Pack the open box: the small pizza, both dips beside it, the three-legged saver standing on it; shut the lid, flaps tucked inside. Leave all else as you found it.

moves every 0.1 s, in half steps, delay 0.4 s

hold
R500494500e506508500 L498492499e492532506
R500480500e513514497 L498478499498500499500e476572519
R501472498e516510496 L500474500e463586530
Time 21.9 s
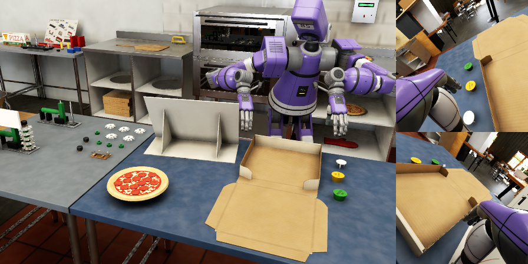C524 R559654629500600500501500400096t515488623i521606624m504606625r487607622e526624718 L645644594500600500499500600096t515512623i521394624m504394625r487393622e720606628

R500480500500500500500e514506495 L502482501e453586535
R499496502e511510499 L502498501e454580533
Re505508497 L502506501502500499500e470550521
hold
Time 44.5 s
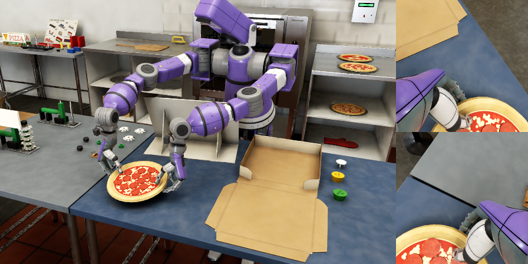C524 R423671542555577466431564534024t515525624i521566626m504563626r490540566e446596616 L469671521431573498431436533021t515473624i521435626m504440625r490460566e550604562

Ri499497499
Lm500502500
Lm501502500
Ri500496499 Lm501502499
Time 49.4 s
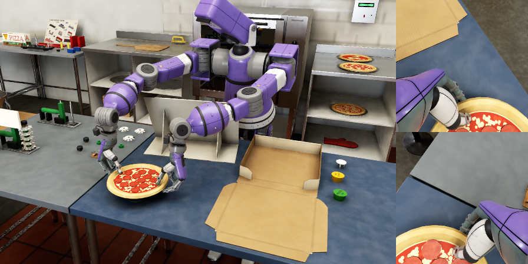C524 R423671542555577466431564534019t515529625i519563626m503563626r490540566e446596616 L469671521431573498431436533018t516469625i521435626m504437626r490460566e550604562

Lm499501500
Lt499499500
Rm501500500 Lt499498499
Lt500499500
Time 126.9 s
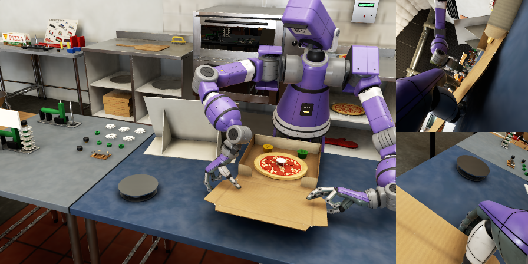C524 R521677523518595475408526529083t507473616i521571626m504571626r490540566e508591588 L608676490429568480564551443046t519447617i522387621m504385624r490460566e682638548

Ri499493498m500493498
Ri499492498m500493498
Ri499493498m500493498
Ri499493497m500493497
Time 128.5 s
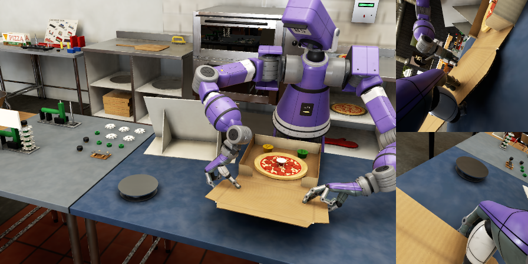C524 R520676523515596476407522530057t507470614i521540618m505545616r490540566e508591587 L607676490451581466582529450048t519448618i522386621m504385624r490460566e691638550

R508506492526502526500t487502497i498488494m500491495 L483504502503486466500m500506502
R513506491526502526500t492502499i498488495m502488492e560512439 L481506501505486466500
R515504491524500527500t501499500i500489495m503487489 L481506501506488469500e456474472
R517502490521498528500t511497501i499489495m502487489 L481504501504492476500i500497498m499499500e461476477
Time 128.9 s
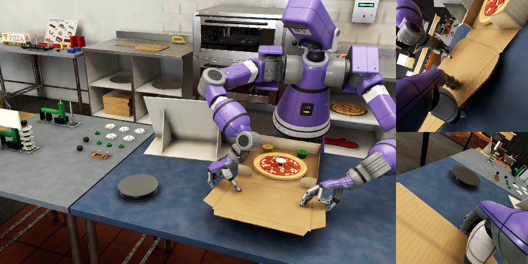C524 R520676523500599490406504534062t507472615i522550620m505548618r490540566e515592578 L606676491474589463591510460053t518452620i522385620m504383623r490460566e692633547

R517500492518496532500 L485502500502494484500i501493497m498496500
R513502497514498533500t509499502i501502501m500503500 L491500502i501490495m498494499
R511502499508498523500t509501503i501508503m500507501 Li500498499m500499500
R506504500t510502503i502509502m501508500 Li500503502
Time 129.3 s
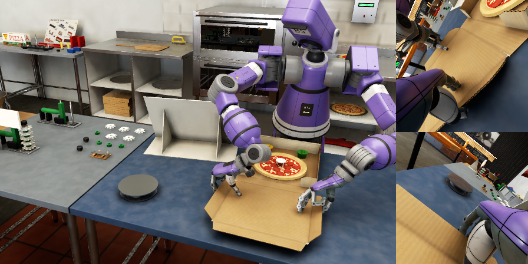C524 R520678522483598508408482535057t498472612i521544618m504544617r490540566e525595567 L604677491497594465594491468051t518454620i522390623m505387624r490460566e685629542

R500508500502500509500t512500502 Lm501502500
R500508500t513500502i501497497m500495495
Rt511501502i498488494m499488493
L490494506501502502500
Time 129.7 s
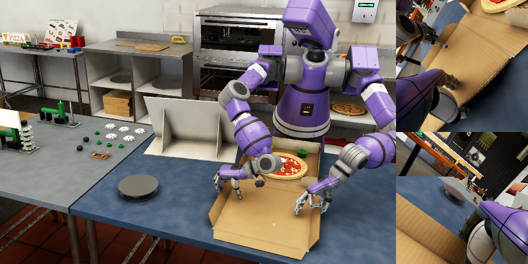C524 R522677522468593516412464531058t500471613i520543618m505545617r490540566e534598561 L604678491504594466594485470057t518454620i522382619m503383624r490460566e682627540

L480488511502502507500
Rt492501498i501493498m500491499 L471488517505502514500
Rt491501498i501492498m500491499 L466496518509506521500
Rt493501499i500492498m501491499 L469506515511510528500
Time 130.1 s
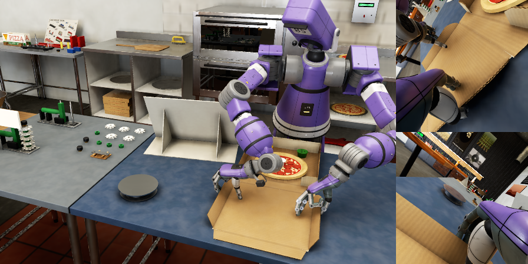C524 R522677522467593516412463530064t502471613i521550620m506551617r490540566e534598561 L604678491504594466594485470053t518454621i522388622m504385624r490460566e682627540

Rt498500500i498491496m502490495 L472510511510512532500
Rt498501500i497490494m502490492 L477520510511512530500
Rt496503500i498492494m501494493 L478530506511510528500
L480534507508508523500
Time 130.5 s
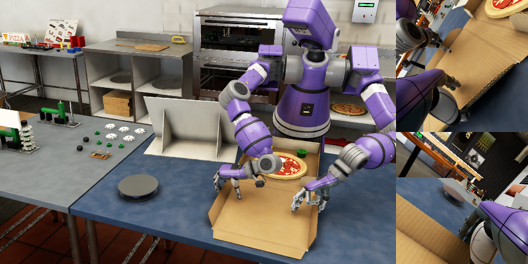C524 R521677522466592517413462531058t499472612i521545619m503546619r490540566e534599561 L600677493495595469595494468060t517461623i522388622m504385624r490460566e682629541

L483524510505506514500
hold
L483518508503502503500
hold
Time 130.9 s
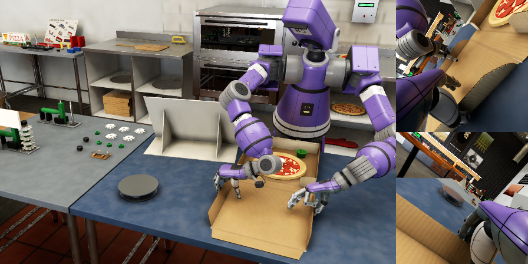C524 R521677522465592517413461531053t496473612i521541618m505543617r490540566e535599561 L596680494473594477591516462063t516464623i522388622m504385624r490460566e681634545

hold
hold
L492496506
L501476502
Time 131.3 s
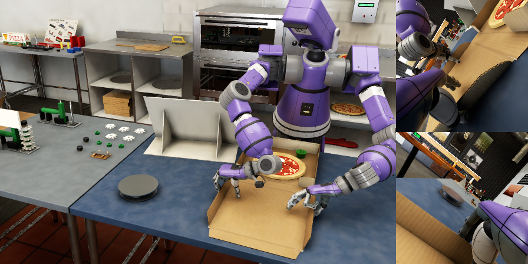C524 R521677522465592517413461531052t494476613i520542618m505544617r490540566e535599560 L596681494468592478589522461061t513462622i522388622m504385624r490460566e681635546

L518468494
Rt486501495i500502500m500502500 L534474488501502502500
Ri501504500m499503499 L537498487
Rt485504494i501505500m499503498 L530516487
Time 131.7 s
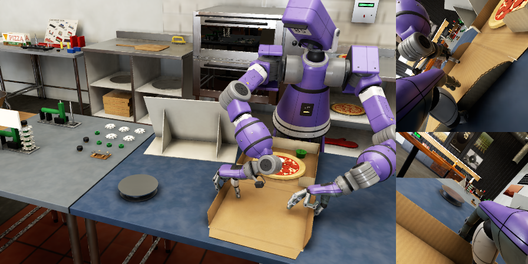C524 R521677522465592517413461531052t493476612i520542618m505543616r490540566e535599560 L596681494468592479589522461062t515463623i522388622m504385624r490460566e681635546

Rt488504494m500499497 L511526497
Rt496502499i500499500m501495497 L493526502
R507498498495500495500t507498503i499495499m501491496 L486516505
R514494495492500483500t512496505i499493499m501490496 L491506504
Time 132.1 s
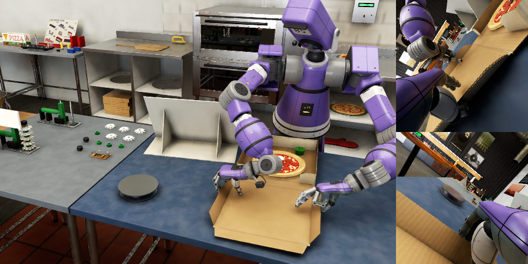C524 R522677522466592517413462531055t479477608i521545618m504548617r490540566e535599560 L603678492467592480589523460050t520451619i522388622m504385624r490460566e685634545

R520492493490498477500t513496505i499492499m500490497 L495500503
R527494491487498472500t507498502i499493498m500490496
R535498486487500470500i499494497m500491495 L496502501i500497498
R540502484487500472500t497500499i499496496m501492492 Li500494497
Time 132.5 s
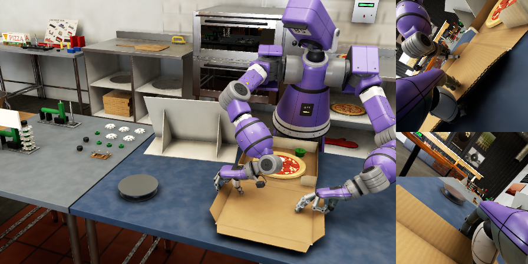C524 R522677521468594515412465532052t476478606i520544618m505546616r490540566e535599561 L603682492467592480589523460047t519448618i522388622m504385624r490460566e683636546

R530504487492498481500t496501499i499501498m501494493 Li500493496
Ri499502499m501495494 Li501493496m500501500
R498500499499500502500i499501498m501494493 L500500500500500500500
Ri498497497m502491492
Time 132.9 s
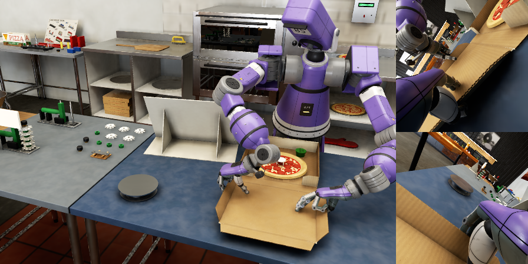C524 R528677519487599506407486534053t486475610i522542619m505544618r490540566e528596564 L603682492466592480589524460051t519451619i521387621m504385624r490460566e683636546

Rt499500500i498495496m502489491 Li500504502
Ri499496499m500488492 Lm501504502
Ri500496500m500489493 Li500506503m501506503
Ri500495500m499489494 Lm502507503
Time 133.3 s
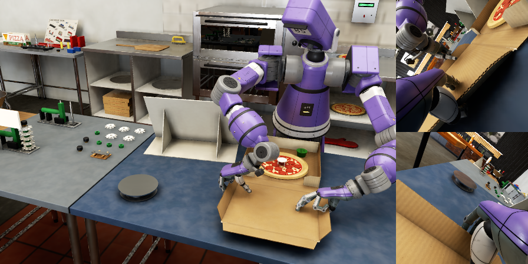C524 R528677519491599504406490534054t482476609i521545618m504546616r490540566e527595566 L603682492465592480588525460053t519451619i522383619m504383623r490460566e684636546

R514500495499500496500i500497500m500490494 L496506501i501504502
R525504492497500487500i501499500m500491494 L493508502499500496500m502507502
R532506490495500480500i501500500m500492494 L490508506500500494500
R536508489493498480500i501500498m501492492 L488510507500500492500i499500500m499498499
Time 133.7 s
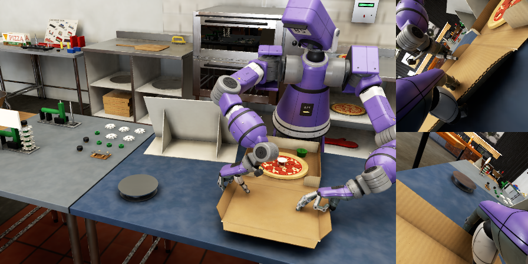C524 R528677519491599504406490534049t481479610i520542617m505544616r490540566e527596566 L603682492465591480588525460052t519452619i522386621m504385624r490460566e684636546

R538516487492498475500i500499498 Li499499499m499497497
R536528489489498470500i499496496m502486489 Lm498495497
R530528489490500475500i498489493m502486489 Li500497499m499497499
R525516492i498485491m502486490 Li502493496m500500501
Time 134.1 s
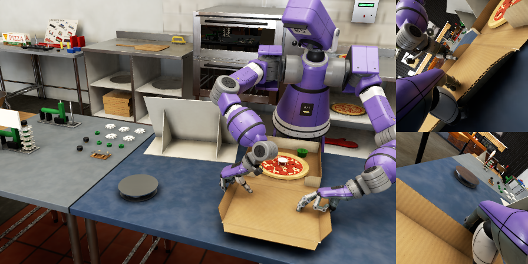C524 R531678518499600502406499535054t481479610i521546621m505548619r490540566e526596567 L603682492465592480589525461052t519454620i522388622m504387625r490460566e684636546

R523510492i498485491m502486490 Li504493496m501502502
Rm501486490 Li502502501m501503501
Ri500485491m500486490 L486508507i502504502
R520508493i500485491 L488508505
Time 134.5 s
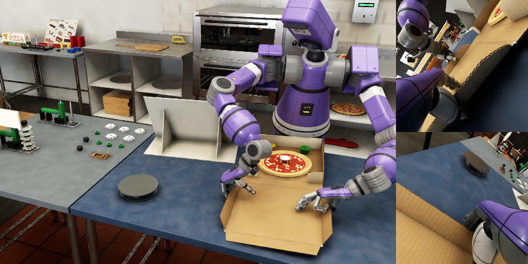C524 R534682517515599497407515534057t481479610i523550621m504551619r490541563e522598570 L603682492466592480589524461055t518454619i520386621m503382622r490460566e684635546

R514506495 L493510502i502502501
R507504498i500485491m500486490 L499510502i502501500
R502502499i499486491m500487490r500500502 L504508501i502500500
R498500499497500497500i498486491m501487490 L504508499
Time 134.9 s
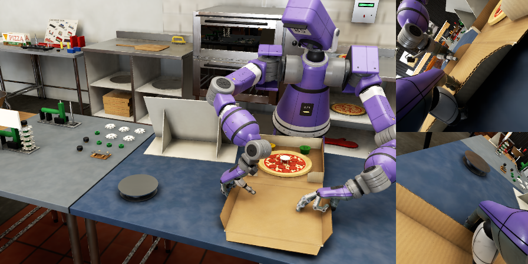C524 R534682517515599498407515534056t481479610i519549620m505551619r490541563e522598570 L603682492467592480589524461054t518454619i522386620m504385624r490460566e683635546

R493498502m502488490 L507508498i500504502m501501501
R491496504i499492495m502490493e492490506 L511508497m501503502
R487496503i500498500m501495497 L514506495i500507503m502507504
R482494504i500507505m500501501 L516506494i501508504m502510505
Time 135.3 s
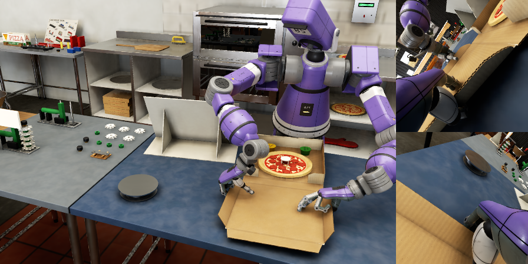C524 R532682518516599497407516534050t481479610i521543617m505545616r490541564e521598572 L604682491466592480589524461054t518453619i522384620m504384623r490460566e684636546

R482494506i500513508m499509507 L516506494m503513505
R484496506i500508504m499513509 L516500494i502508504m503516504
R484496506i501502500m500513507 L516488494
R486496505m500502501 L512468495
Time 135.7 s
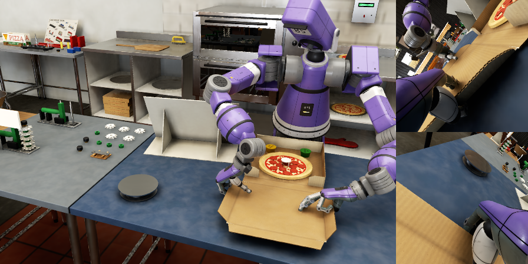C524 R530682519517598496407518533042t481479610i519534612m506537611r490541565e519597573 L606682491465592481588525460054t519451619i521383619m503381623r490460566e685636547

R493498502m500496497 L503452497i499501500m498497497
R496500501m500494496 L494440500m497492495
R498500501 L489434503i499496498m496490494
Rm500498499 L491446504i500493496m497491496
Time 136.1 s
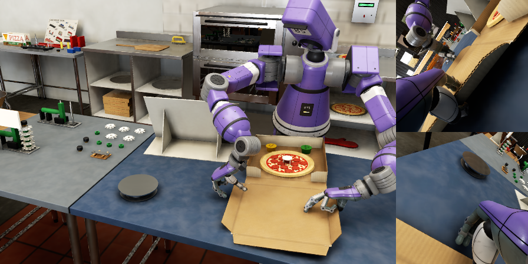C524 R526681520517598496407518534054t481479610i520544618m505551620r490541565e517596576 L609680490466592481589524461049t520451619i522387621m505388626r490460566e687635546

Rt500496498 L493472502m501500501
Rt500496497 Li501499499m502505503
Rt501495497
Rt503495498
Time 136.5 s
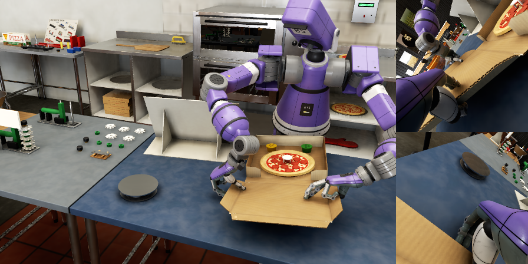C524 R525680520517598496407518534051t481478610i521544618m505545616r490541565e516596576 L608667490468592480589523460051t519449618i521387621m502380621r490460566e689631544

Rt502498500
Rt500500501 L500500500
Rt505501503 L500512500
Rt508500503 L500526500
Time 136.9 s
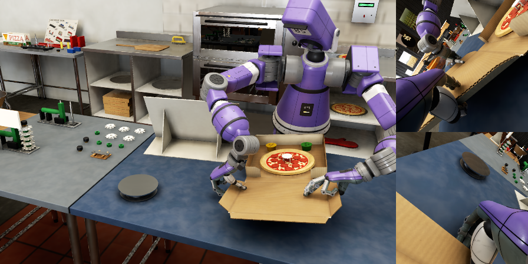C524 R525680520517598496407518534054t481475607i521544618m505544616r490541565e516596576 L608666490468593480589522460049t519449618i522389622m503383623r490459566e689630544

Rt507496500 L498534501
Rt500498499 L497536503i500497499m501501501e495508505
Rt491499495 L497538503i500495497e495506505
Rt487501493 L498534501i501494497m501502501
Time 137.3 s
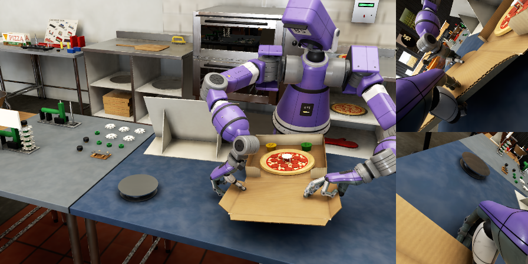C524 R525680520518598496407518533052t484477611i521544618m505544616r490541565e516596576 L608668490468593480589522460048t519449618i522389622m503384623r490459566e689630544

Rt494501498 L498528501i501499499m501505502
Rt501501502 L498520501i501503502m502510504
Rt504500502 L498516501m502514505
L499516502
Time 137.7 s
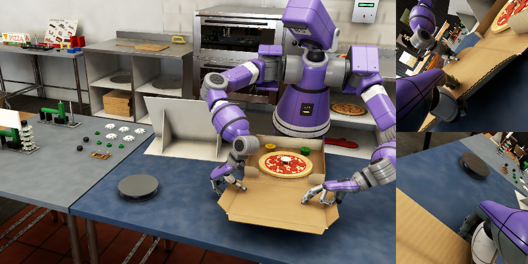C524 R525680520517598496407518534054t482475608i521544618m505544616r490541565e516596576 L607675490467592480589523460052t519449618i521384619m503382623r490460566e687632545

Rt501497499 L500512500
hold
hold
Lt497507503i501511505m502511501
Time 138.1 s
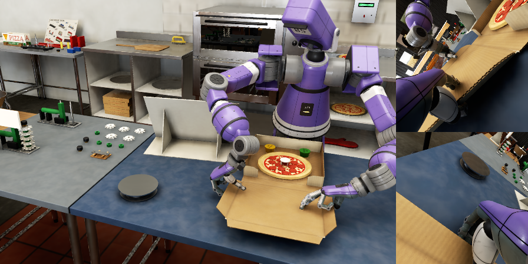C524 R525680520517598496407518534052t481477609i521544618m505544616r490541565e516596576 L607680491467592480589524460053t519451619i523384620m504383624r490460566e686634546

Lt496517505i501516505m502517501
L500498500498498493500i501519504m502520500
L500498500t498510502i500515502m501512500
Lt499508501i500514500m500511500
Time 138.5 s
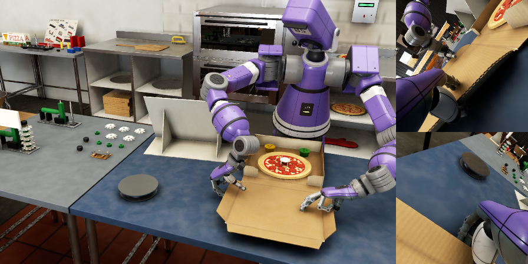C524 R525680520517598496407518534050t482479610i521544618m505544616r490541565e516596576 L607681491467592481589524460052t519452619i523385620m504384625r490460566e685635546

Li500513500m500512500
Lt500506501i500512500m500512500
L501502498500500500500t500506501i500513500m500512500
Lt500502500i500502500m500502500
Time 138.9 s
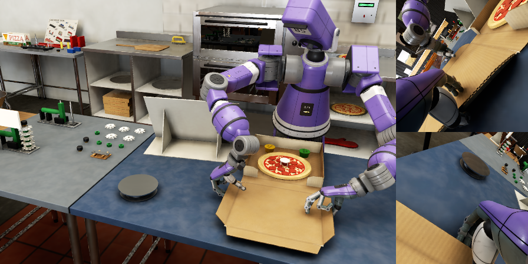C524 R525680520517598496407518534050t482479610i521544618m505544616r490541565e516596576 L606680491469593480589521461046t515467624i523405625m506406625r490460566e685634546

Lt502487496i500506500m500505499r500500498
Lt503476491i499509499m500508497r500500497
Lt502483494i499508499m500507498r500500497
L499500502t501490497i500508499r500500497
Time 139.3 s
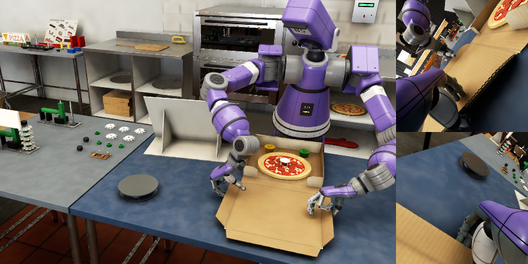C524 R525680520517598496407518534050t482479610i521544618m505544616r490541565e516596576 L607680491469593479589521461034t515470624i523421625m506421625r490460566e686634546

Rm500499498 Lt500497500i500505500m500499502r500500497
Rm500498498 L499498502t500500501i501502500m500497502r500500497
L500498500t499502501i501500500m500496501r500500497
Rm500497498 Lt499500500i501501500m500499500r500499497
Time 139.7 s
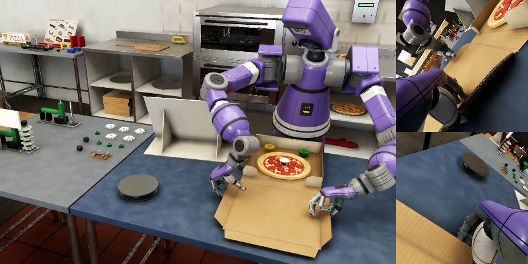C524 R525681520517598496407518534051t482479610i521544618m505545617r490541565e516596576 L607681490469593480589522461021t516461621i523422625m506428623r490460563e685634546

Lt499501500m500499500r500499499
Rm501497499 L502498501i500500501r500499501
Rm501498500 Lt500501501r500500502
Lt500501501i500499500r500500503
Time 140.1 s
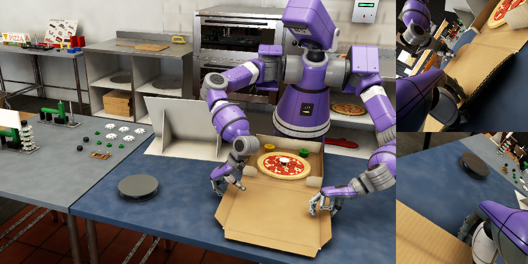C524 R525681520517598496407518534051t482479610i521544618m505545616r490541565e516596576 L607680491469593480589521461024t516463623i523424625m506424625r490460559e686634546

Rm500500501 Lm500499500
Rm500501500 Lr500500503
Rm500502499 Lt499500500r500501502
hold
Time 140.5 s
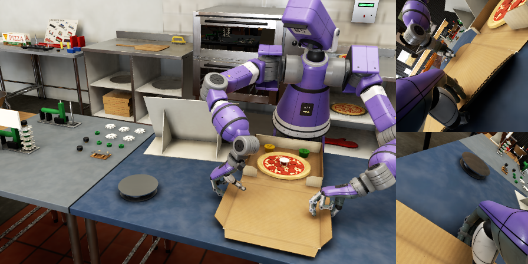C524 R525681520517598496407518534050t482478610i521544618m505543616r490541565e516596576 L607680491469593479589521461027t515466624i523424626m506424625r490459560e686634546

Rm499500500 L500498500r500500501
L509496496r500500501
L519492492501500502500t500507500i500506500m500505501r500500503
L523484492t500516500i500503500m500503501
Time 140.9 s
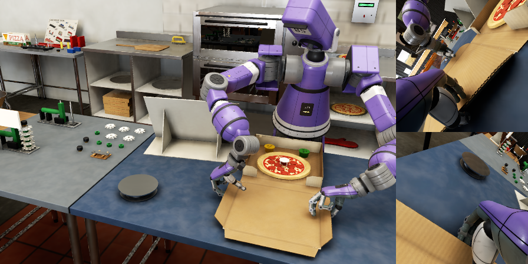C524 R525680520517598496407518534051t482478610i521544618m505545616r490541565e516596576 L607680491469593479589521461029t515467624i523423625m506423625r490459563e686634546

L520472495t500513500
Rm501498498 L511452497t500506500
L504436499
Rm500497498 L500450500
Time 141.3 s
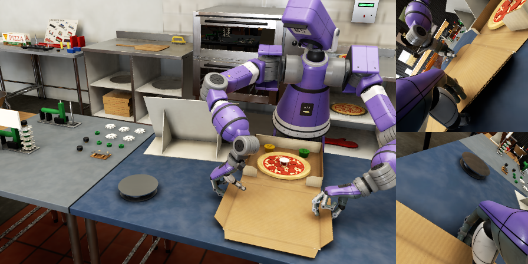C524 R525680520517598496407518534051t482478610i521544618m504545617r490541565e516596576 L610679490468593480589522461030t515471624i523427625m506426625r490460565e687634546

hold
hold
L500500500
Rm501500500 L498500501t500498500i500502500m500503500
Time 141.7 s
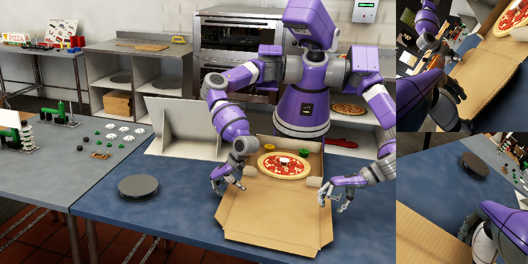C524 R525681520517598496407518534051t482478610i521544618m506545616r490541565e516596576 L612668489468593480589522461039t515480624i523426625m506426626r490460566e691631545

Rm500501500 L469500500499496489500t500494500i500505500m500506500
Rm501501501 L432502499498490475500i500505500
Rm500501501 L410504495497488470500t500495500i500505500m500506500e426470466
L406508496498490475500t500496500i500505500m500506500e413468469
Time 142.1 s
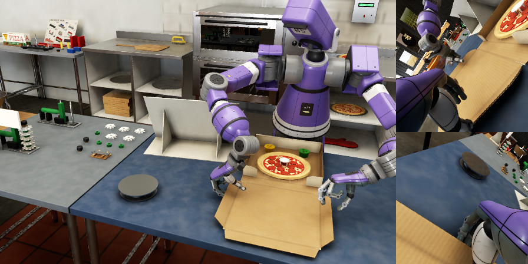C524 R525681520517598496407518534050t482478610i521544618m505543615r490541565e516596576 L612667489468593480589522461039t515480624i523427625m506426626r490460566e691630544

Rm499499499 L408512494499492481500t500496500i500505500m500506500
L413516493499494489500t500496500i500505500m500506500
Ri499499500m500497498 L423524494499498496500t500496500i500505500m500506500
Rm501497497 L437530496t500496500i500505500m500506500
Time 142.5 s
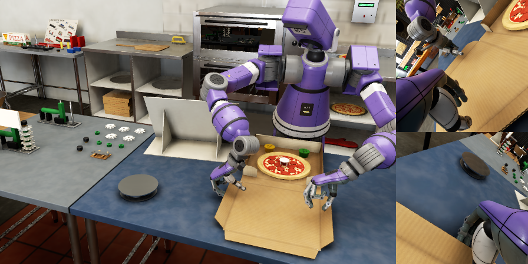C524 R525681520517598496407518534051t482478610i521544618m505545617r490541565e516596576 L597668488486596478594506467025t515473624i523433625m506434626r490460566e681626540

Ri500499500m501496497 L455534496t500495500i500506500m500506500
Rm500497497 L476536498t500495500i500506500m500506499
L490532499t500495500i500506500m500505499
Rm500499500 L498528499t500495500i500506500
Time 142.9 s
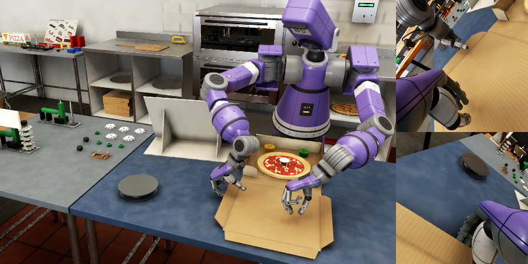C524 R525681520517598496407518534051t482478610i520544618m505545616r490541565e516596576 L580673487494597478595499470013t515469624i524439626m506442626r490460566e660622537

Rm500501502 L500522500t500495500
Rm500502502 L504522499t500495499
Rm500503502 L506524500t501491497i499504498m500504498r500500499
Rm501501501 Lt501494498i500501499m500503499r500500497
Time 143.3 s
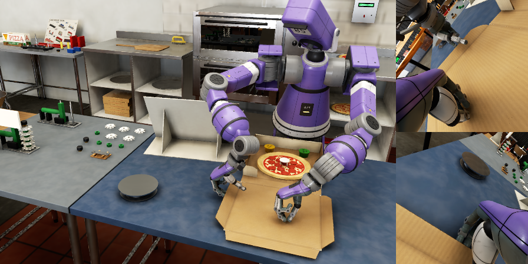C524 R525681520517598496407518534050t482478610i520543618m505543615r490541565e516596576 L575680486493597477595499470000t515463625i524446626m506449625r490460566e650621539

Rm500500499
Rm500499499 L509522496t501496499r500500497
Lr500500497
hold
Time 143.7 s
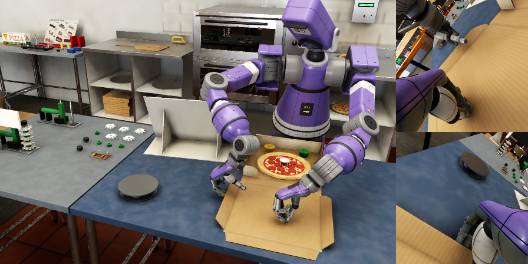C524 R525680521517598496407518534051t482478610i520543618m504545617r490541565e516596576 L574680487492597477595501470000t515459624i523452625m507450625r490460566e648621540

R501500496499500502500 Lr500499498
R512498493503496511500 L511524497
R527496491507492520500 L511526497
R534494488509494527500m500499499 Le502500499
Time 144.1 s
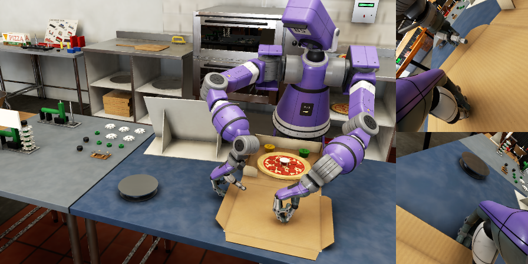C524 R525680521517598496407518534051t482478610i520543618m505545616r490541565e516596576 L573680487492597477595501470000t515460625i523452624m507450625r490459562e648621540

R530490489511496530500i500498499m500497498 Li500499500
R530486487511498530500i500496497m500495496 L512526495t502483494i499505499m499506497r500500501
R535484486511498530500i499494496m501492494 Lt505469485i497511495m498513492r500500499
R539486485507500520500i499492494m502490492e551500462 Lt507459475i495516491m498518488r500500498
